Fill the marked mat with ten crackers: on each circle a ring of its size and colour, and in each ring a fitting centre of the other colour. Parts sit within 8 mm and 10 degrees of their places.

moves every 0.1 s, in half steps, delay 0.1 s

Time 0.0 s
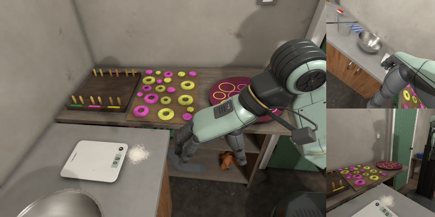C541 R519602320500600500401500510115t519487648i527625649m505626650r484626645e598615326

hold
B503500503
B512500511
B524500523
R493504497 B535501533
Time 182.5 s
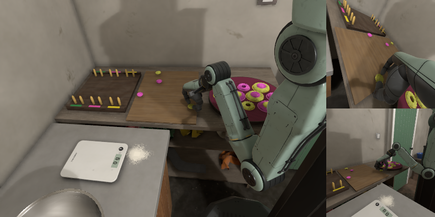C541 R520650424500600500456500590014t522533629i523578630m508553577r487551568e563645336

R588474514500512500500
R598486514499514498500
R601496515499514498500
R601498515499514498500
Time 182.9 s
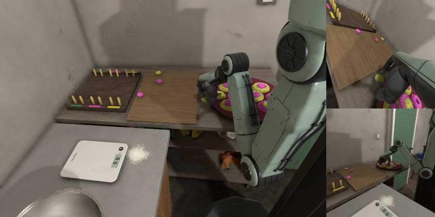C541 R538644427499600500465500594014t522533629i523578630m508554576r487552568e564645338

R601500512499514498500
R601500512499514498500
R601500512500514497500
R603502511500514497500
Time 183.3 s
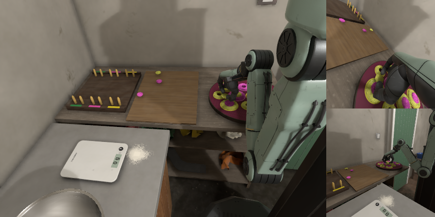C541 R563643430499600500476500597014t522533629i523578630m508554576r487552568e566645340

R603502511499514498500
R601500512499514498500
R601500512500514497500
R603502511500514497500
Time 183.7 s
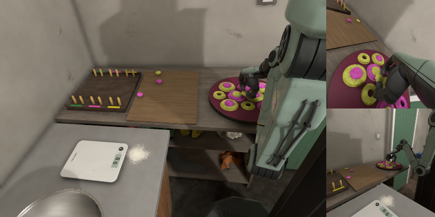C541 R583644432499600500485500599014t522533629i523578630m508554576r487552568e569645344

R601504512499514498500
R599508511499514498500
R586514511500512497500
R565520508500510497500
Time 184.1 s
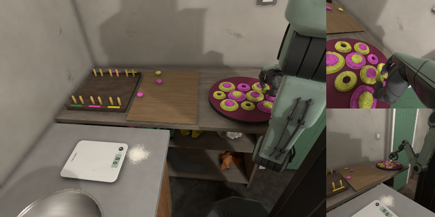C541 R606645434499600500495500600014t522533629i523578630m508554576r487552568e576643350

R542520504500508497500
R521518502
R506512501
hold
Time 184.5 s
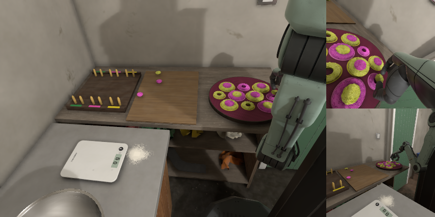C541 R616649435499600500501500600014t522533629i523578631m508554576r487552568e579643351

hold
hold
R498508501499502498500
R498514501
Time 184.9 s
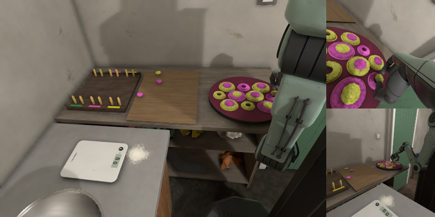C541 R616649435500600500501500600014t522533629i523578631m508554576r487552568e578643350

R497514500
R499510498
R500506500
R503504500
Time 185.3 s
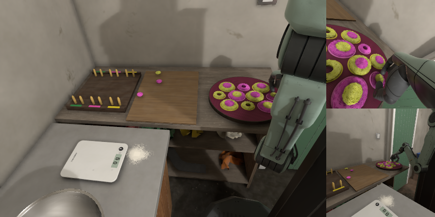C541 R616652435501600500502500600014t522533629i523578631m508554576r487552568e577643349

hold
R500500500
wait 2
Rt500503499i500497499
Rt501500500i500499500
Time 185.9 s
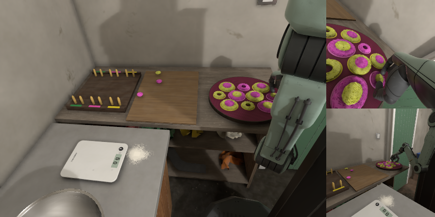C541 R616653435501600500502500600014t522533629i523578630m508554576r487552568e577643349

Rt500499500i500501500
hold
Rt500498500i500502500
Rt500497500i500504500m500499503r500499502
Rt500496500i499505500m500499507r500498506
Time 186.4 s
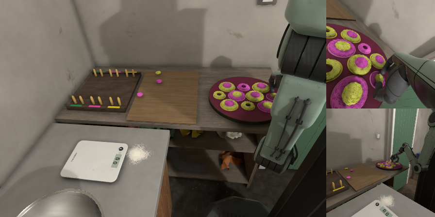C541 R616653435501600500502500600017t523531629i523579631m508554576r487552568e577643349

Rm500498509r500499506
Rm500499508r500499507
Ri500501500m500500506r500499506
R500494500m500501504r500498505
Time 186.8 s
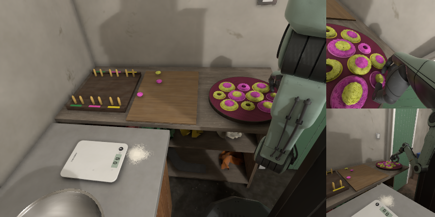C541 R616653435501600500502500600021t522528629i522584631m508552587r487550577e577643349

R500482500
R489472505
R470466514
R447468525
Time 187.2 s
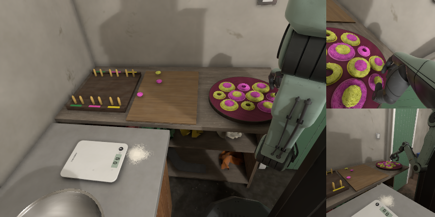C541 R614648436501600500502500600022t522528629i523584631m508553589r487548579e578643351

R422478538
R406486544
R401494543
R398498540501500502500
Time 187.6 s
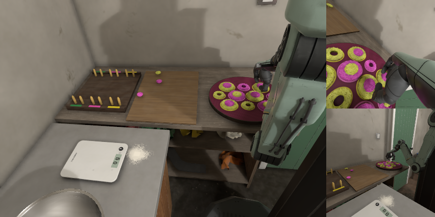C541 R596644445501600499502501600022t523528629i523584631m508553589r487548579e575643355

R397500538
R399500537
R399500537
R399500537
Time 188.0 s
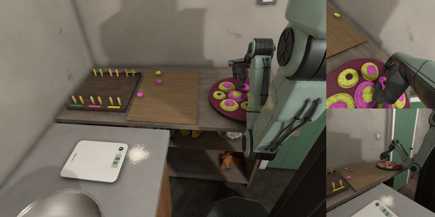C541 R574644453501600499502501600022t523528629i523584631m508553589r487548579e569642358

R399500537
R399500537
R399500537
R398500540
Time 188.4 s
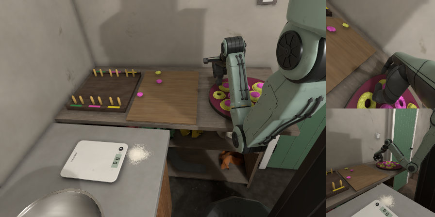C541 R551644462501600499502501600022t523528629i523584631m508553589r487548579e562640364

R400500541
R401500543
R405498545
R405498550
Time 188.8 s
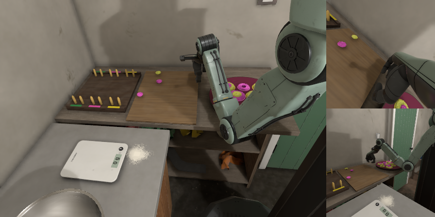C541 R528644471501600499502501600022t523528629i523584631m508553589r487548579e553637373

R405500552
R408500557
R412498559
R416498564
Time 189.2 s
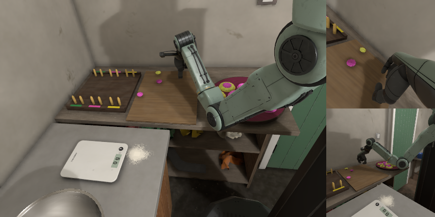C541 R507644483501600499502501600022t523528629i523584631m508553589r487548579e543629384

R419500569
R425504570
R436508565
R446514562
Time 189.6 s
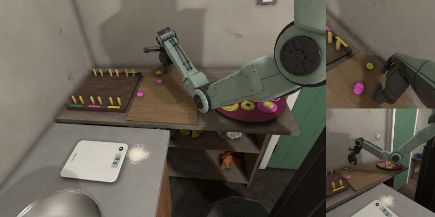C541 R489645498501600498502501600022t523528629i523584631m508553589r487548579e532617396

R458522554
R470530541
R484530526
R496522512
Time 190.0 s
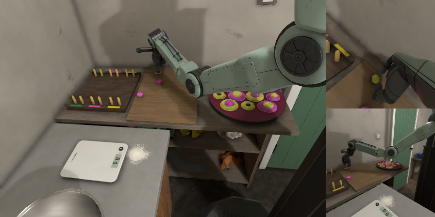C541 R480650509501600499502501600022t523528629i523584631m508553589r487548579e525605404

R502510503
hold
R503500500501498502500
hold
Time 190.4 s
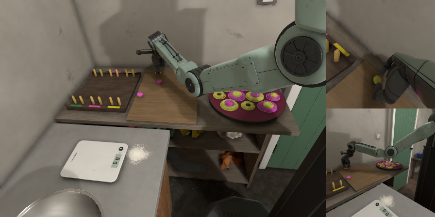C541 R480652510500600500502500600022t523528629i523584631m508553589r487548579e525605405

hold
R500508500500502500500
R499516498
R499516498
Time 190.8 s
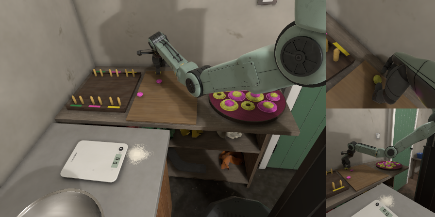C541 R480654510500600500502500600022t523528629i523584631m508553589r487548579e525605404

R500512500
R500508500
R500504500
R500502500
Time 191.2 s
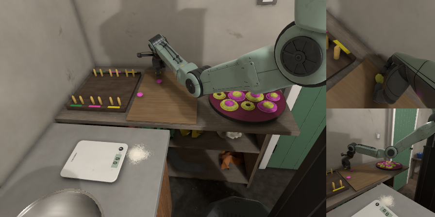C541 R480656510500600500502500600022t523528629i523584631m508553589r487548579e525605404

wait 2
Rt500502500i500498500
Rt500506500i501495500
Rt500509500i501491500
Rt499511500i501490500
